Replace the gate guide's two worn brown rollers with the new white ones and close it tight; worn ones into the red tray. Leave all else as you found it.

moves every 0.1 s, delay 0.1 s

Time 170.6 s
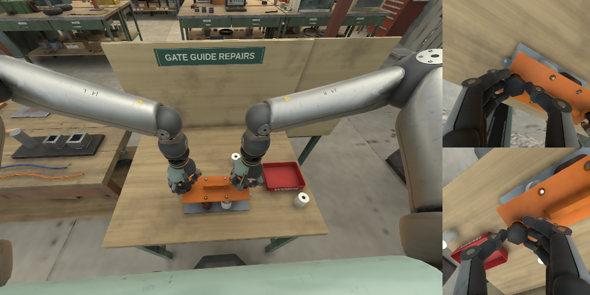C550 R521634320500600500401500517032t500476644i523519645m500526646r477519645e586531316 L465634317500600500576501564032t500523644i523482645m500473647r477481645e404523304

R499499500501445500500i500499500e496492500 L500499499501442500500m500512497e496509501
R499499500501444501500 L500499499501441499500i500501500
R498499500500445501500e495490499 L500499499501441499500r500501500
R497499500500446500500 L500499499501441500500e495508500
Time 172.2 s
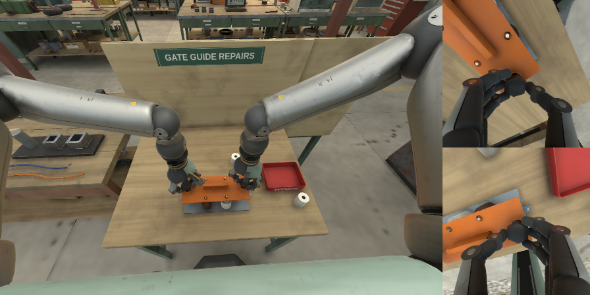C550 R519634321500600500600500501032t500477644i523518645m500527647r477517645e576515314 L465633316500600500455500411032t500524644i523483645m500474646r477483645e399532304

R499500495500445500500e502504502 L500499500500473500500
R500500495500444501500e499497499 L500499500500487500500
R500499496500446500500e502502500
R500499496500445500500e503505501 L499499499
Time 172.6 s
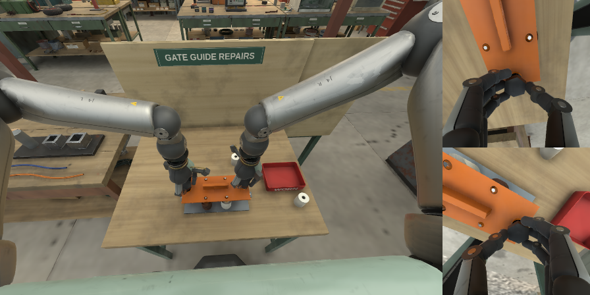C550 R519634320500600501574500567032t500478644i523517645m500528647r477516645e577515314 L465633316500600500479500402032t500524644i523483645m500474646r477483645e399532304

R500500497499447500500e500500501
R500500497499459500500m500485497r500499500
R500500497500473500500
R499499498500487501500
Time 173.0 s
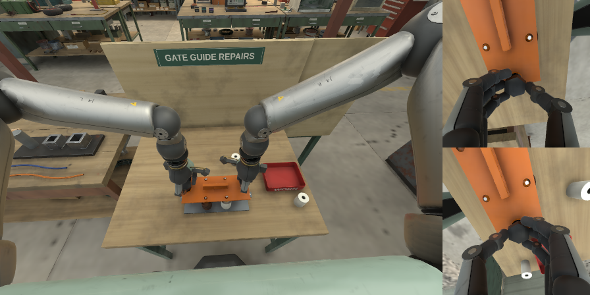C550 R520634320500600500515500599032t500479644i523517645m500528647r477516645e577515314 L465634316500600500478500402032t500524644i523483645m500474647r477483645e399532304

hold
R499500498
hold
Rt500505498m500489497 Lt500493498m500508499
Rt500502499m500496499 L499499500t500498500m500503500
R499500498500502500500t500499500m500501500r500501500 L499499500500501500500t500501500m500499500
R499500498500503500500i500501500 L499499500500502500500i500499500r500499500
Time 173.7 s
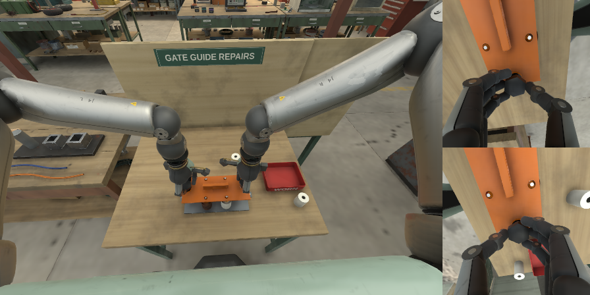C550 R520634320500600500508500600033t500478644i523517645m500528647r477516645e577515314 L465634316500600500478500402032t500524644i523483645m500474647r477483645e399532304

R499500498499504500500t500499500i500502500r500501500 L499500500500503500500t500501500i500498500r500498500
R499499498499508500500t500499500m500501500r500501500 L499500499500507500500m500499500
R499499499500514500500t500497500i500504500m500502500r500503500 L500499499500515500500t500503500i500496500m500497500r500496500
R499500499500530500500t500493500i500509500m500505499r500510500e500504501 L500499499500531500500t500507500i500490501m500493500r500490501
